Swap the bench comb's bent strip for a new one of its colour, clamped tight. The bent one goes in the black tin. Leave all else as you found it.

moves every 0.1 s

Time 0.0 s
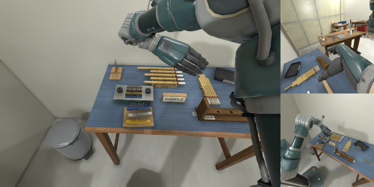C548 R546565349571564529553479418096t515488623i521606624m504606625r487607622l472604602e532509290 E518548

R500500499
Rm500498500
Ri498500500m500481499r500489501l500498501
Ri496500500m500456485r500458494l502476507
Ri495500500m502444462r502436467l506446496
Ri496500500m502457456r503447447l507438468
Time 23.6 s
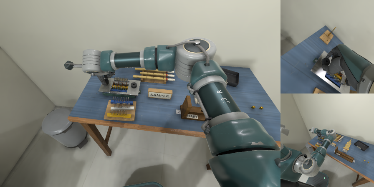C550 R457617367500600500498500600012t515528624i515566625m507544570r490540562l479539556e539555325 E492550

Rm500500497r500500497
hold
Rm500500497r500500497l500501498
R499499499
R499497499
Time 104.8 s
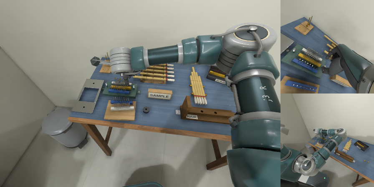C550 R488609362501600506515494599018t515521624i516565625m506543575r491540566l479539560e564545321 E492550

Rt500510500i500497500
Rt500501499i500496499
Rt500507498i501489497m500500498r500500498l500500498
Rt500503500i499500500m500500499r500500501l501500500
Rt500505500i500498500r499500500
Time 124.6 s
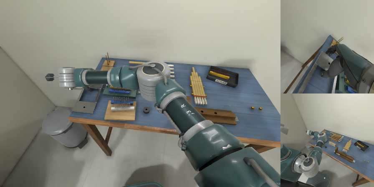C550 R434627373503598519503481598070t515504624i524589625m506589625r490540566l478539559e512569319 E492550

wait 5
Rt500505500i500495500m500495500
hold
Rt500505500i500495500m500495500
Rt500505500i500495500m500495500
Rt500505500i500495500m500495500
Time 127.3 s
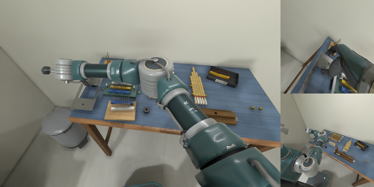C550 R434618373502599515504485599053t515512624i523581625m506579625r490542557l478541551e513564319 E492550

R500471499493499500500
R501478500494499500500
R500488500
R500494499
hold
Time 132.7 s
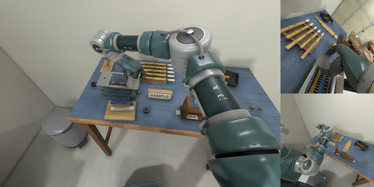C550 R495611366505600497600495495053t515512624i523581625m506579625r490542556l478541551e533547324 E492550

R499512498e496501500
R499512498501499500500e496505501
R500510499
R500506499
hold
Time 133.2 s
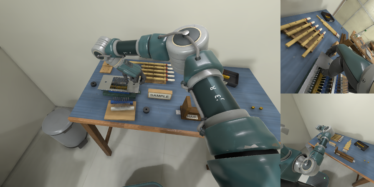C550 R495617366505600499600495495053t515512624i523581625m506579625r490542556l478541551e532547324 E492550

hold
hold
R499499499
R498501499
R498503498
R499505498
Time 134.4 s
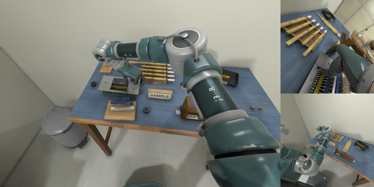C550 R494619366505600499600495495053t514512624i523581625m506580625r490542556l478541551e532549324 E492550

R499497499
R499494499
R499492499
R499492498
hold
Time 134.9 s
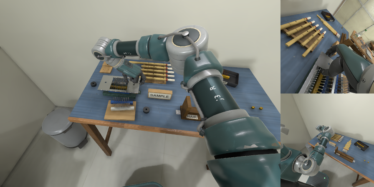C550 R494617366505600499600495495053t514512624i523581625m506580625r490542556l478541551e532548324 E492550

hold
R500499499
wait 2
R499499499500501501500
R499501499
R499503500
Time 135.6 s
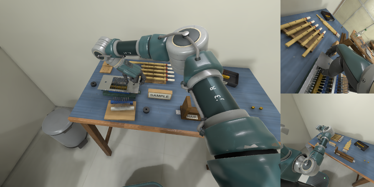C550 R494617366505600499600495494053t514512624i523581625m506580625r490542556l478541551e532548324 E492550

R500505499
R500505499
R500504499
R499501499
hold
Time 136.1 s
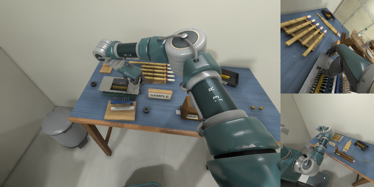C550 R494619366505600499600495494053t514512624i523581625m506580625r490542556l478541551e532549324 E492550

hold
R499502499
R499504499t505537491r500501499l500501500
R500506499
R500505499
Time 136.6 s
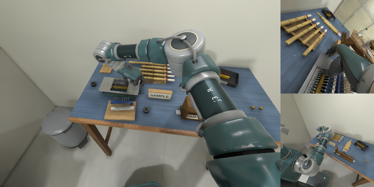C550 R494621366505600499600495495053t515512625i523581625m506579625r490543556l478542551e531550324 E492550

R500504499
hold
hold
hold
R499499499500500500500t501519497i500491499m500491498
Rt499500500i500499500m500499500
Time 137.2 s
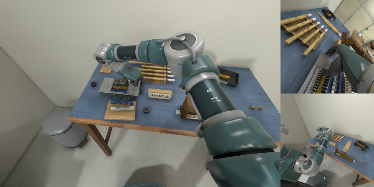C550 R494622366505600499600495495054t515511624i524581625m506580625r490543556l478542551e531551324 E492550

Rt500499500i500501500m500501500
Rt500499500i500502500m500502500
Rt501499500i500503500m500502500
Rt500498500i500503500m500503500
Rt500493500i500507500m500507500r500499504l501498502
Rt500496500i500504500m500505500l501498503
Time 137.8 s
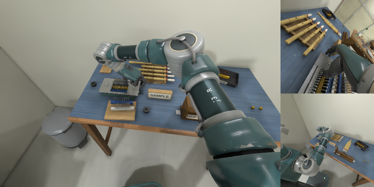C550 R494622366505600499600495495066t515505625i524587625m506586625r490542558l478541552e531551324 E492550

Rt500498500i500502500r500498507l501498506
Rt500501500
Rt500502500r500500504l500499503
Rm501500500r500500502l500500502
Rr500500502l500500502
R500498499
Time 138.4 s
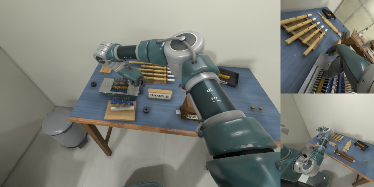C550 R494622366505600499600495495066t515506625i524588625m507587625r490541565l479539559e531551324 E492550

R500495500r500500502
R500489499r500499501
R499480499
R499468499e498477497
R500465498500499499500e497473496
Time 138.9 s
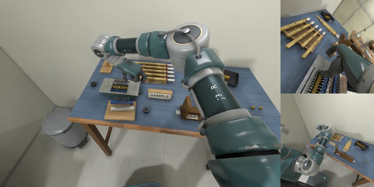C550 R494613366505600499600495495066t515506625i524588625m507587625r490540566l479539559e532546323 E492550

R500472496500496499500e502476495
R502485491500488500500
R505494486500478500500
R508499482499470500500
R509502480499467500500
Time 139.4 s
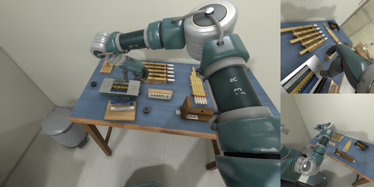C550 R497607361505600500596495528066t515506625i524588625m507587625r490540566l479539559e539535322 E492550

R508503479499466501500
R508502479499466501500
R508502479499465500500
R508502479499465500500e537496493
R508502479499466500500e539500492
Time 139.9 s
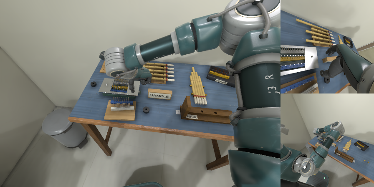C550 R501609351503600501563497578066t515506625i524588625m507587625r490540566l479539559e557530319 E492550

R508502480499466501500e540499489
R508503480499466501500e540500487
R508502479499465501500e542501484
R508502479500466501500
R508502480500466500500
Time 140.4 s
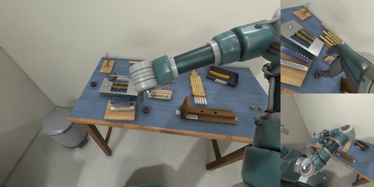C550 R505610341501600501507499600066t515506625i524588625m507587625r490540566l479539559e577530312 E492550

R508503480499466500500
R508502480499465500500
R507502481499469501500
R506501485500475501500
R503501490500483501500
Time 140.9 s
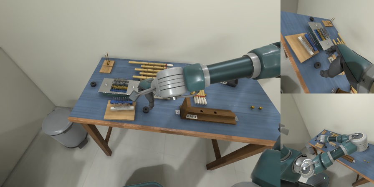C550 R509611332500600501456499590066t515506625i524588625m507587625r490540566l479539559e596534301 E492550

hold
hold
hold
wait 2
Rt500498500i499502500m499495499
Rt500493500i497509500m498478490
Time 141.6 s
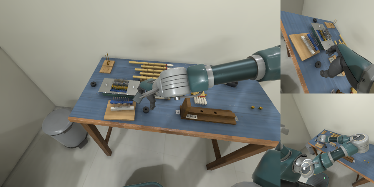C550 R509611332500600500453500588066t515506625i523588625m507586625r490540566l479539559e598535299 E492550

Rt500486500i494515500m498464472
Rt500484498i493515498m500463459
Rm503478460
Rm502492476
hold
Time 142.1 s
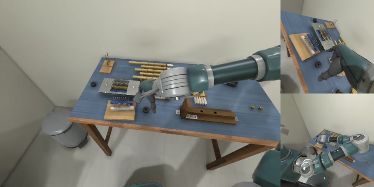C550 R509611332500600500453500588070t515489623i516605624m506544578r490540566l479539559e598535299 E492550

Rm500500497
Rt500499500
hold
hold
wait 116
R499504499t500508502i499491502
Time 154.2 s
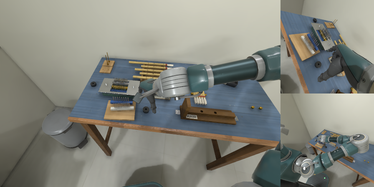C550 R509611332500600500453500588072t515488623i516605624m506544575r490540566l479539559e598535299 E492550

R499507498500499499500t500513502i499486502
R499506498t500516501i499483501
R499503499500500500500t500512500i500488500
R499507499t500509500i500489500
R499514498t500511500i500489500
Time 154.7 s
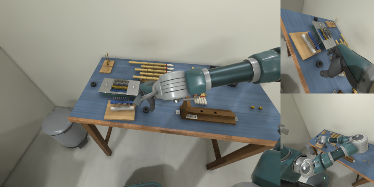C550 R509615332500600500453500588042t515506625i515584625m506544575r490540566l479539559e598536300 E492550

R499521498t500511500i500495500
R498525498t500503500i500495500e501522506
R499525498t500502500i500498500e501526505
R499522499t500502500e501523504
R500516499
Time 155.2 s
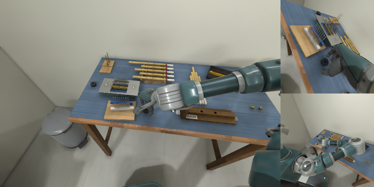C550 R509627331500600500453500588031t515515625i515577625m506544575r490540566l479539559e597546303 E492550

R499511499t500502500i500497500
R499506499t500501500i501500500
R499502499i500501500
Ri500501500
Rt500503500i500497500
Rt500505500i500495500
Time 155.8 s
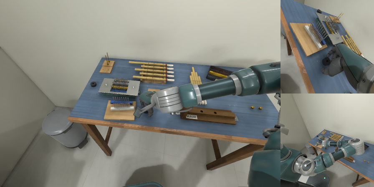C550 R509629331500600500453500588027t515517625i515576625m506544575r490540566l479539559e597549304 E492550

Rt500505500i500495500
Rt500505500i500495500
Rt500505500i500495500
Rt500505500i500495500
Rt500505500i500495500
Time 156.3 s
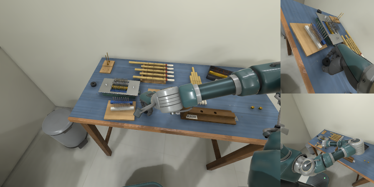C550 R509629331500600500453500588017t515524625i515569626m506544575r490540566l479539559e597549304 E492550

Rt500502500i500497500
Rt500510497i501489497m500500498r500500499
Rt502521493i503480493m500500497r500500497l500500498
Rt502529489i504472489m500500497l501500497
Rt502528490i504474490m500500497r500500497
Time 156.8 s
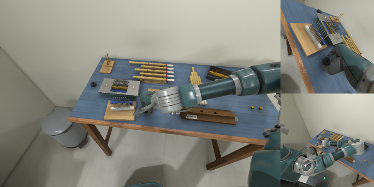C550 R509629331500600500453500588013t516527624i515566625m507544572r490540563l479539557e597549304 E492550

Ri505473490m500500497r500500497l501501497
Rm500500497
Rm500500497r500500497l500500498
Rm500500497r500500497l500500498
R499496499
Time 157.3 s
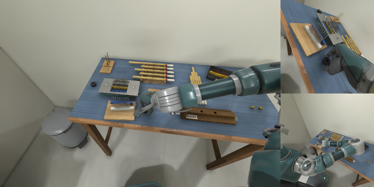C550 R509629331500600500453500588013t515527624i518567625m507544567r491540559l479540554e597549304 E492550

R499489499t503526491m500500497r499501498l500501498
R499475500
R499459500
R494455508m500501498r500501499l500501499
R487464522
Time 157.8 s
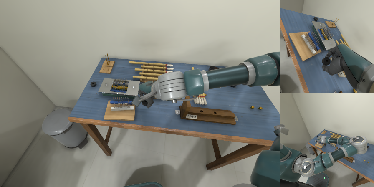C550 R507614334500600500453500588013t515527624i518567625m507545564r490541557l478541552e598541302 E492550

R481480535e480483512
R478491541t504527491m500500499r500501499e474488517
R478497542
R478498541500500500500
R480498537
